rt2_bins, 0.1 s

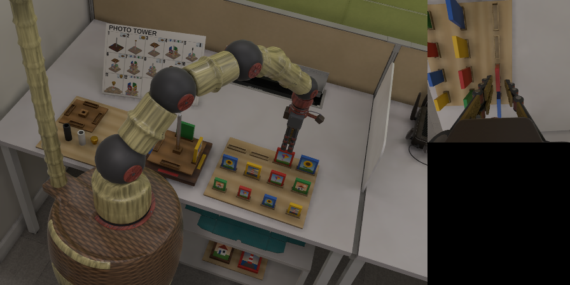R 719 -213 126, -1 0 -100, 97 26 -1, 30. Base. Camera -556 -586 1454, 60 33 -73, 56 -82 9

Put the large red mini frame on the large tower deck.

0 127 128 123 128 128 128 197 128 128 128
